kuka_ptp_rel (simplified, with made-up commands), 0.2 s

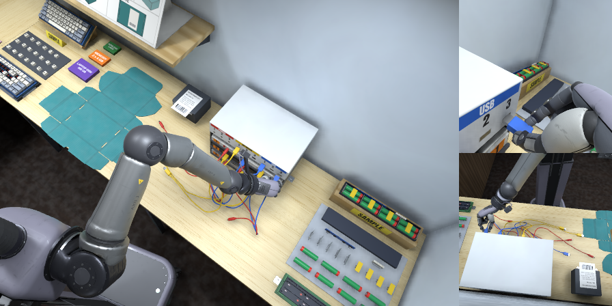R joints 121 -2 -38 106 27 21 69, 504 -474 189, 59 -17 -79, -10 -99 14, 4, tips 16 27 105, 13 50 106, 6 38 53, -8 36 47. Torso joints 834. Base. Camera 81 -424 1130, 44 12 -89, 36 -93 5

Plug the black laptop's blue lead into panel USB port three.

PTP_REL {A1 0.20, A2 -0.04, A3 0.11, A4 0.49, A5 -0.09, A6 0.34, A7 0.03}
GRIP(0.0)
SET_thumb({thumb_x -0.4, thumb_y -8.8, thumb_z 4.7})
SET_index({index_x -1.9, index_y 10.1, index_z 5.5})
